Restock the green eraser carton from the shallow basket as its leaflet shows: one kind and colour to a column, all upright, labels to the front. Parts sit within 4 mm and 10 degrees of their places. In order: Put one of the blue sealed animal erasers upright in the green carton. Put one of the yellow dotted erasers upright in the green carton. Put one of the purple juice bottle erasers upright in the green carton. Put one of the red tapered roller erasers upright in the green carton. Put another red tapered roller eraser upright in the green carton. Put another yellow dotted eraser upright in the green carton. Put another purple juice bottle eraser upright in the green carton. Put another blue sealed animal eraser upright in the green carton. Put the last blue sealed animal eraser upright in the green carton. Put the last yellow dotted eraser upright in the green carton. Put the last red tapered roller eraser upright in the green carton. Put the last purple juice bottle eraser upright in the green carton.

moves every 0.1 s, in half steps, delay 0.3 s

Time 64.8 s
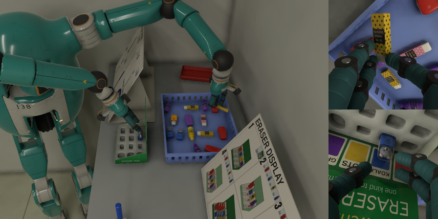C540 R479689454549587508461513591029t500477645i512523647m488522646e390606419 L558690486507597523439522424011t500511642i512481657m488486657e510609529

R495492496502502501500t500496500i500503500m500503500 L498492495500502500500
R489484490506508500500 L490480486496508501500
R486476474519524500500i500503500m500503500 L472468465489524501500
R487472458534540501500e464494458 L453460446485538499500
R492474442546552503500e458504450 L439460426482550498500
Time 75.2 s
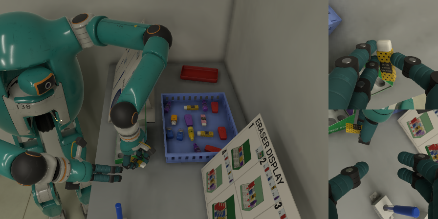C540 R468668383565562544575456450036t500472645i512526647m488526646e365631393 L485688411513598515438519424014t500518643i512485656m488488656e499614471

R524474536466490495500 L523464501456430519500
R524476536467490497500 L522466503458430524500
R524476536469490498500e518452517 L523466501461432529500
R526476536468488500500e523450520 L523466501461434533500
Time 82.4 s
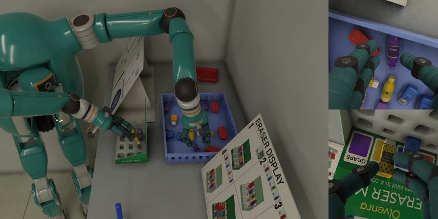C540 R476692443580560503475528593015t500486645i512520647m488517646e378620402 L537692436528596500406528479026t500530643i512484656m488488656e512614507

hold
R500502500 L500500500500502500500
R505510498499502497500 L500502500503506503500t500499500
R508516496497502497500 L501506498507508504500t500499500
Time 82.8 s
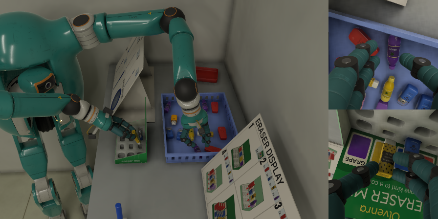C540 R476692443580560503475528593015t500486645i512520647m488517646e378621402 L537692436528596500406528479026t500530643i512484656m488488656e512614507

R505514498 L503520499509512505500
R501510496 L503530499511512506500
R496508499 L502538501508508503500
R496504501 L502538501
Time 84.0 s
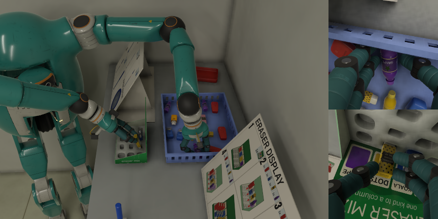C540 R478696442570572501472526592015t500486645i512520647m488517646e384614409 L538705436524597505404525491025t500529643i512484656m488488656e512620502

R513498500499500521500e515504524
R506498500499500515500e508508509
hold
hold
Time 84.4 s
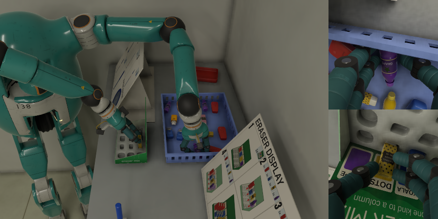C540 R482696443556583500468522592015t500486645i512520647m488517646e392602424 L538705436524597505404525491025t500529643i512484656m488488656e512620501

hold
hold
hold
hold
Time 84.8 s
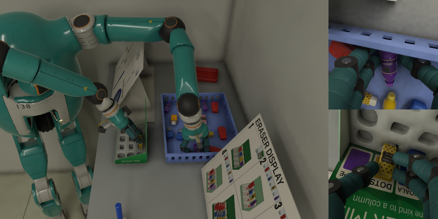C540 R482696443553585500467521592015t500486645i512520647m488517646e393603425 L537705436524597505404525491025t500529643i512484656m488488656e512620501

R500502500
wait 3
R497500503
R496500505497500501500
R499502504
R504504501
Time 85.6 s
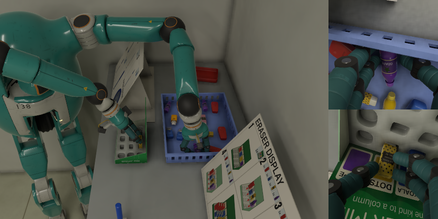C540 R482696443553585500467521592015t500486645i512520647m488517646e393603425 L538705436524597505404525491025t500529643i512484656m488488656e512620501

R504504501
R502504501
R502504501
hold
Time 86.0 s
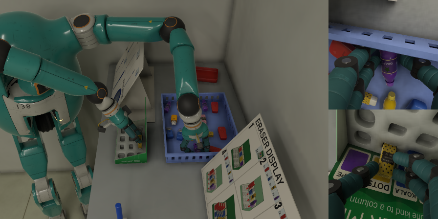C540 R482697443552585499467521592015t500486645i512520647m488517646e394603426 L538705436524597505404525491025t500529643i512484656m488488656e512620501

hold
hold
Lt500496501
Lt500494500
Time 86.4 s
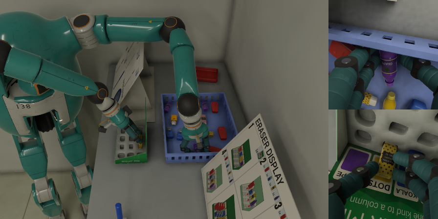C540 R482697443552585499467521592015t500486645i512520647m488517645e394604426 L537705436524597505404525491025t500529643i512484656m488488656e512620501

Lt500494500
Lt500493500
Lt500493500
Lt500492499
Lt500492498m500502500
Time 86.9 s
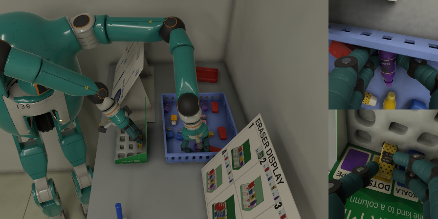C540 R482697443552585499467521592015t500486645i512520647m488517645e394604426 L537705436524597505404525491020t500524644i512484656m488488656e512620501

Li500502500m500504500
Lt500496498i500504499m500506499
Lt500497499
hold
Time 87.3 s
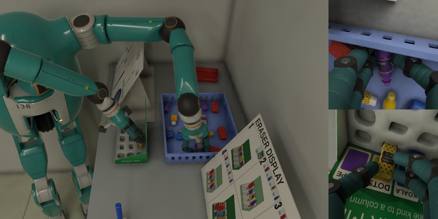C540 R482697443552585499467521592015t500486645i512520647m488517645e394604426 L537705436524597505404525491017t500518644i512482656m488485657e512620501

hold
Rt500503499m500496499 L500488500
R497502501499500502500t500501500m500499500 L498472499
Rt500499500i500502500m500502500 L498448499
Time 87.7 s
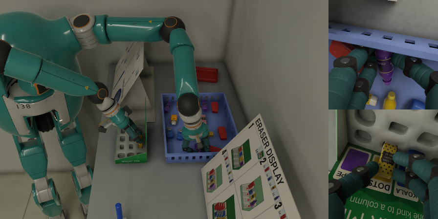C540 R482697443552585499467521592015t500486645i512520647m488517645e394604426 L538705436525597505404525491016t500518644i512483656m488487657e512620501

Rt500497500i500503500m500503500 L496434499
Ri500502500 L497440497e497470509
R500498500i500499500m500502500 L498462499
R500490500i500499500 L500482500
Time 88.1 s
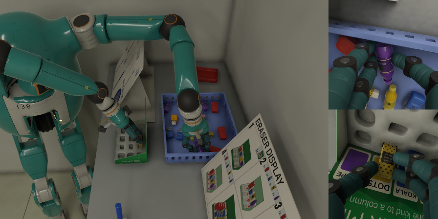C540 R482697443552586499467521592016t500485645i512520647m488517646e394603426 L537701436525597505404525491016t500519644i512484656m488487657e512617503

R500480500t500498500
R498474499t500496500m500499500e493480502
R496466499i500499500m500499501
R488464498m500500501
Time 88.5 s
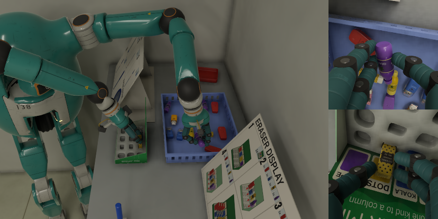C540 R482696444552586499467521592021t500483645i512521647m488520646e394603425 L537690436525597505404525491016t500519644i512484656m488487657e511613504

R481470500
R487482500
hold
R500500500
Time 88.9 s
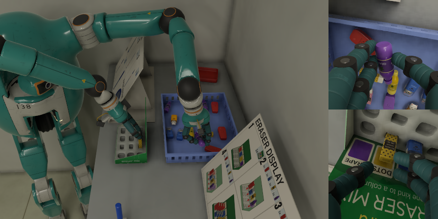C540 R481689443552586498467521592024t500479645i512521647m488520646e391598425 L537690436524597505404525491016t500519644i512484656m488487657e511613504

hold
R500500500
Re496518482
Re491542459
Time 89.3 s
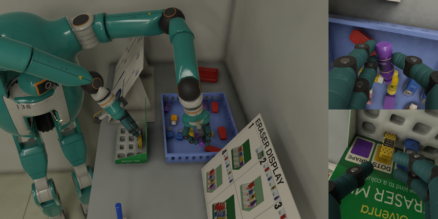C540 R479687443552586499467521592024t500479645i512520647m488520647e390596424 L537690436525597505404525491016t500519644i512484656m488487657e511613504

R500500500e488556449
Re488562454
R502500501e488566460
Re488570466
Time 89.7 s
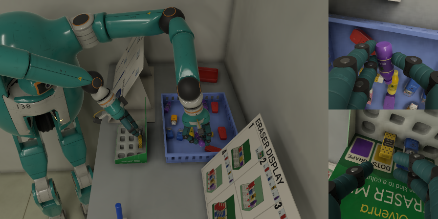C540 R479687443551586499467521592024t500479645i512520647m488520647e389600420 L537690436525597505404525491016t500519644i512484656m488487657e511613504

R501500503e491574471
Re491576478
R501500503501500498500e491580484
Re492572491
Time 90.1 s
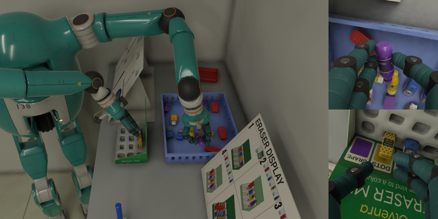C540 R479687443551586498467521592024t500479645i512520647m488520647e386614411 L537690436525597505404525491016t500519644i512484656m488487657e511613504

R500500500
hold
L500498500
hold
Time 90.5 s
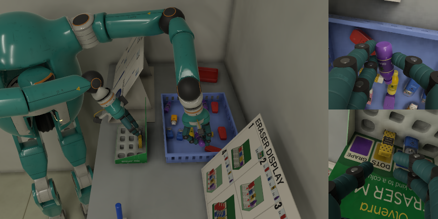C540 R479687444552586499467521592024t500479645i512520647m488520647e384630408 L537690436525597505404525491016t500519644i512484656m488487657e511613504

hold
R494494498502502501500i500499500 L496492499497496501500
R490484492504506499500t500504499i500497499m500497499 L493482496493490502500
R490472480514520496500t500503500i500496500m500497500 L481472487485472507500
R493466466525534496500t500502500i500498500m500498500 L467470478475452512500
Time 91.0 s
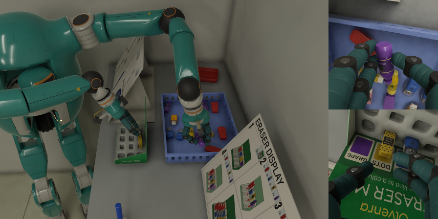C540 R479687443552586499467521592024t500479645i512520647m488520647e384631408 L537690436524597505404525490016t500519644i512484656m488487657e511613504

R500466456533542496500t500505499i500496499m500496499 L458472473469438517500
R507466448538548494500t500501500i500499500m500499500 L455476470466428520500
R510466446540552495500t500504499i500497499m500497499 L453478469468426525500
R510466446542552495500t500500501i500500501m500500501 L452478469469426530500
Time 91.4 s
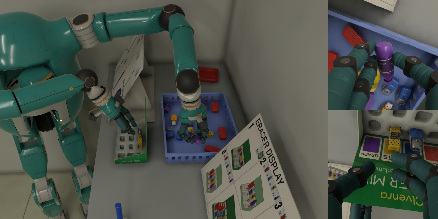C540 R477680438554584500485509598019t500482645i512517647m488518646e380631404 L531684432518598496409515462016t500519644i512484656m488487657e511611507

R510466444542550495500t500503499i500497499m500497499 L452478469471424535500
R510468446542550495500t500498501i500501501m500500501 L452478469474426538500e498490518
R510466446543550498500 L453478469478428539500
R510466446543548498500 L452478469479428543500
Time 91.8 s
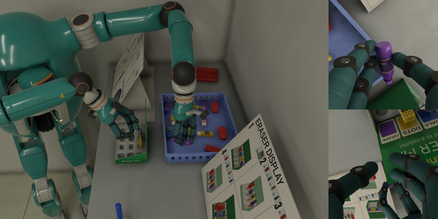C540 R479673426558581504523479595014t500485645i512515646m488516646e376633400 L521679425505598479443485419016t500519644i512484656m488487657e511610511

R510466446543548498500 L452480469482428547500
R512466447545548498500 L453480469485430550500
R511468449545546498500 L454480467489436551500
R512474453540542499500 L459480471491442550500
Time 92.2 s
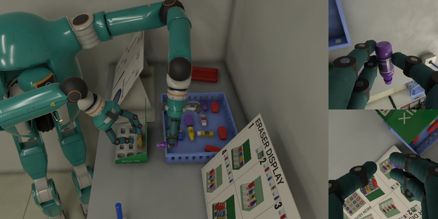C540 R481666415562578508553451569015t500483645i512516647m488516647e373635398 L510674418491592462500462407016t500519644i512484656m488487657e511609514

R518490466530530500500 L467486478493456538500
R523506482519518500500 L481492487495472526500
R525518496508510501500 L491496495497488514500
R527524503
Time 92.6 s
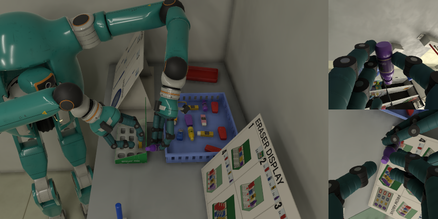C540 R483659404566574511569434529016t500483646i512516647m488516647e373635398 L500670412479583449554466423016t500519644i512484656m488487657e511609515

R520522503
R512516502
R506508500
hold
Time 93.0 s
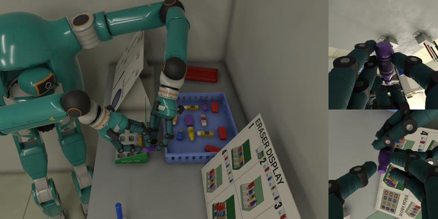C540 R489664403566574512571433521016t500483646i512516647m488516647e377636402 L498669411477581446563470428016t500519644i512484656m488487657e511610516

hold
hold
R499500497504500499500
R499500497506500500500
R499502497
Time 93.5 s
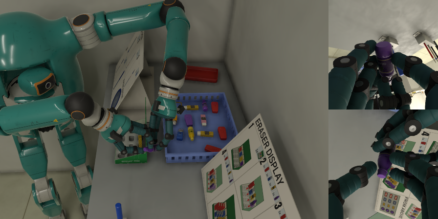C540 R490665403566574511571433521016t500483646i512516647m488516647e379637403 L498669411477581446563470428016t500519644i512484656m488487657e511610516

hold
hold
hold
Rt500509497m500493497
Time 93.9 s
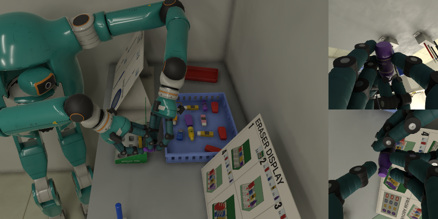C540 R490665403566574513571432519016t500483646i512516647m488516647e379637403 L498669411477581446563470428016t500519644i512484656m488487657e511610516

hold
Rt500508498m500493498
Rt500508498m500493497
Rt500507498
hold
Rm500492497
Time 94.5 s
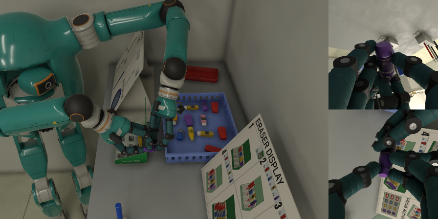C540 R490665403566574513571432520009t500488644i512516647m488513646e379638403 L498669411477581446563470428016t500519644i512484656m488487657e511610516

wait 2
Lt500506501i500501500m500499500
Lt500504499i500501500
Lt500504499i500499500
Lt500504499i500499500m500499500
Lt500504499
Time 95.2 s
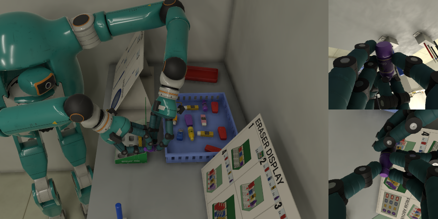C540 R490665403566574513571432520008t500489644i512516647m488513646e379638403 L498669411477581446563470428017t500520644i512484656m488488656e511610516

Lt500506500
Lt500507501
Lt500507501
Lt500505501
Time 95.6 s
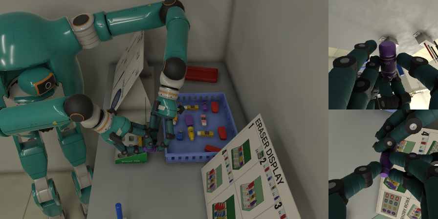C540 R490665403566574513571432519008t500490644i512516647m488513646e379638403 L498669411477581446563470428022t500526643i512483656m488490656e511610516

hold
Lt500502501
hold
hold
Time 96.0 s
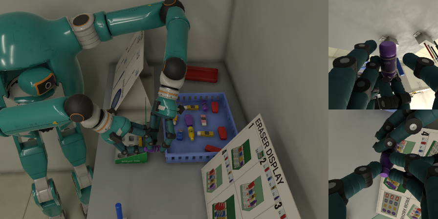C540 R490665403566574513571432519008t500490644i512516647m488513646e379638403 L498669411477581446563470428031t500535645i512483656m488490656e511610516

L504494508
R498498499 L509486516
R491494501498496499500 L519476530501502496500
R484492505492492497500 L528474541501508492500
R473498512479478495500 L543486548503524480500
R465506522463462490500 L557504551505540468500
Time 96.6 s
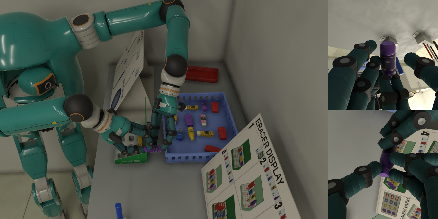C540 R489665403566574513571432520008t500490644i512516647m488513646e379638403 L499667413477581446563470428032t500536645i512483656m488490656e511609518

R462512531453452488500 L567518550506554458500t500499499
R462518538448446486500 L572528550508564452500t500498499e497494508
R462514544444444485500 L574532550510570451500e499500504
R462512544444444485500 L574530550512570453500e501506503
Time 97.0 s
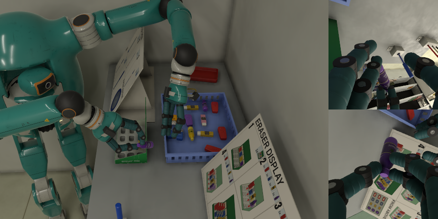C540 R483665406568573512560436547008t500490644i512516647m488513646e373640399 L510665423481586452539462416031t500536645i512483656m488492656e510608525

R467512546443446487500e472492482 L576534551515572456500t500499500e503506499
R473512548443446489500 L576528549516574459500
R483516551443446489500 L574528550519574462500
R490534549443446489500 L572534550522576465500
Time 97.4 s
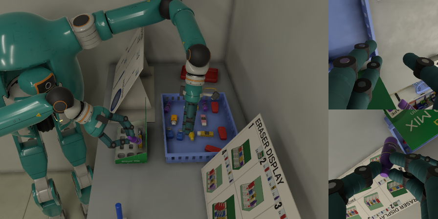C540 R475668416571570510526461588008t500490644i512516647m488513646e364642393 L526672435492594466479465409029t500534644i512483656m488492656e510608526

R496538543443448487500 L574532549523576470500
R500542538445450488500 L576530549524576472500
R508552532452458486500 L574530550525578475500
R513560523465470484500 L571532547529576478500
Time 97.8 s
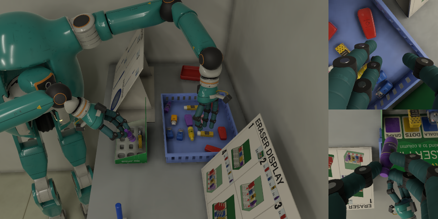C540 R472673426573568508485503599008t500490644i512516647m488513646e362640392 L543679445503598481426489433029t500533644i512483656m488492656e511610524

R517560512482484485500 L560538540525562483500
R518552504493494489500 L545538528519546487500
R513538500 L526532517511526491500
R506522500 L508524507506510496500
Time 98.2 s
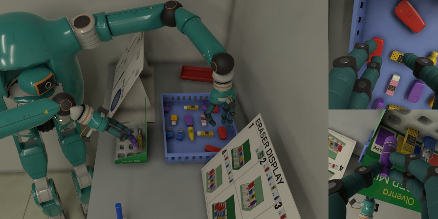C540 R474685432577563508462536585008t500490644i512516647m488513646e363643393 L559686456513599495402512483029t500533644i512483656m488492656e512613521

L501512503
L500504500500502500500
R500500500
hold
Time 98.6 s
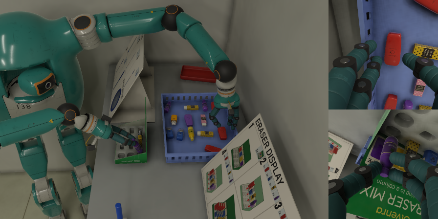C540 R477692432579560508462539584008t500490644i512516647m488513646e364650395 L564692459517598500402517500029t500533644i512483656m488492656e512616519

Lt500501500
L500498500
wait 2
L500498500
hold
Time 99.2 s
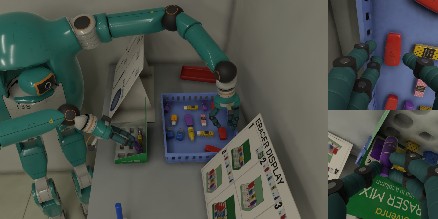C540 R477692432579560508462539584008t500490644i512516647m488513646e364650395 L564692459517598500402517501029t500534644i512483656m488492656e512616519

hold
Lt500490503i500505500m500499500
Lt500468504m500500499
Lt500448497i500506500
Lt500437483i500505499m500496501
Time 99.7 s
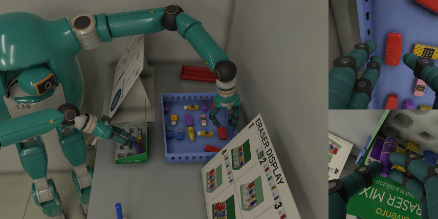C540 R477692432579560508462539584008t500490644i512516647m488513646e364650395 L564692459517598500402517501029t500534644i512483656m488492656e512616519

Lt500454480
Lt500466481i500502500
Lt500475484i500506499m500506499
Lt500477484i500505499m500507499
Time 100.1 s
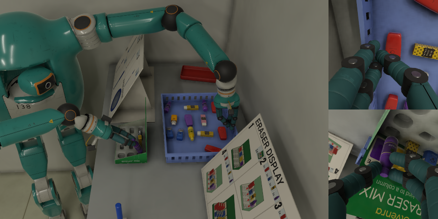C540 R477692432579560508462539584008t500490644i512516647m488513646e364650395 L564692459517598500402517501000t500498649i512488656m488494655e512616519

Lt500481486i500509499
Lt500498498i500512498m500505499
Lt500505501m500505499
Lt500511504
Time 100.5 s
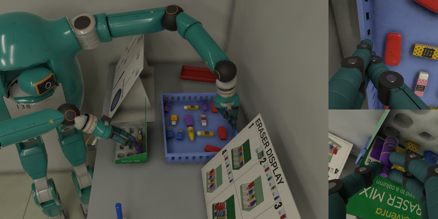C540 R477692432579560508462539584008t500490644i512516647m488513646e364650395 L564692459517598500402517501000t500482645i512478658m488480657e512616519

Lt500511504m500502500
Lt500511503i500505499
Lt500511503m500499500
Lt500511503
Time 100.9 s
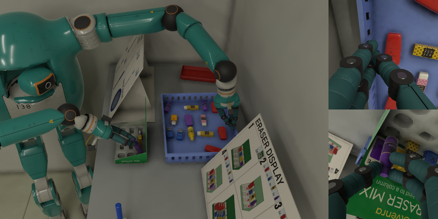C540 R477692432579560508462539584008t500490644i512516647m488513646e364650395 L564692459517598500402517501000t500490648i512486657m488486657e512616519

Lt500511502
Lt500511502
Lt500511501
Lt500511501
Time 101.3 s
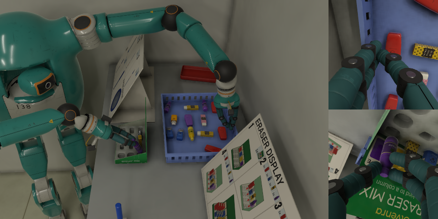C540 R477692432579560508462539584008t500490644i512516647m488513646e364650395 L564692459517598500402517501000t500501651i512490656m488487656e512616519

Lt500510500
Lt500509499
Lt500508499
Lt500511499
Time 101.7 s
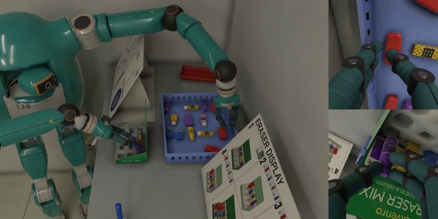C540 R477692432579560508462539584008t500490644i512516647m488513646e364650395 L564692459517598500402517501008t500514653i512491656m488487656e512616519

Lt500511499
Lt500510499
Lt500510498
Lt500510498
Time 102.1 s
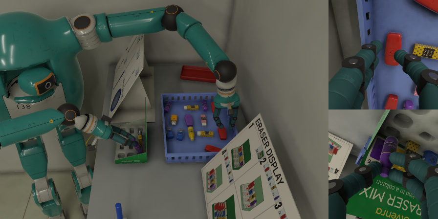C540 R477692432579560508462539584008t500490644i512516647m488513646e364650395 L564692459517598500402517501019t500525652i512491656m488487656e512616519

Lt500510498
Lt500510497
hold
Lt500502498
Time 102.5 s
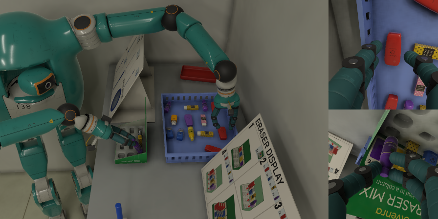C540 R477692432579560508462539584008t500490644i512516647m488513646e364650395 L564692459517598500402517501032t500538650i512491656m488487656e512616519

Lt500497499
Lt500495499
Lt500495498
Lt500499499
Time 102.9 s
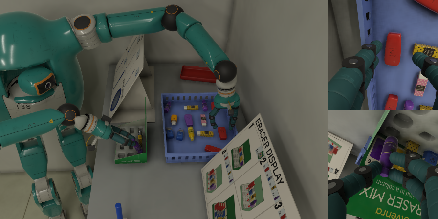C540 R477692432579560508462539584008t500490644i512516647m488513646e364650395 L564692459517598500402517501041t500547647i512491656m488487656e512616519

Lt500498499
hold
hold
hold
hold
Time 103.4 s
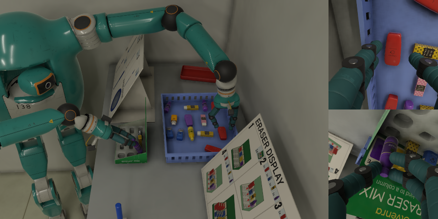C540 R477692432579560508462539584008t500490644i512516647m488513646e364650395 L564692459517598500402517501034t500540645i512491656m488487656e512616519

hold
hold
hold
Lt500499500
hold
hold
Lt500496500
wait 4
Lt500499500
Lt500498499
hold
hold
R499508496501506498500 L500504500498494499500t500498499
R500514494503510499500 L502508501498486499500
R499514496 L501520503497482501500t500498499e500500494
R499510497 L503530503496482501500
